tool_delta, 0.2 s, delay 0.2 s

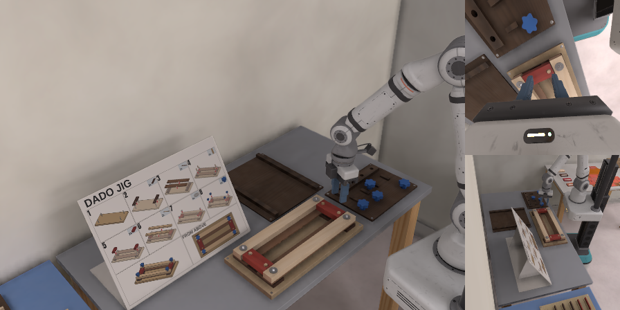R 289 960 1228, -1 100 0, 34 0 -94, 38. Base. Camera 1922, -2 55 84, 100 4 0

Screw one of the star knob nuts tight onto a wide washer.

R573458500500501465500 B500500500
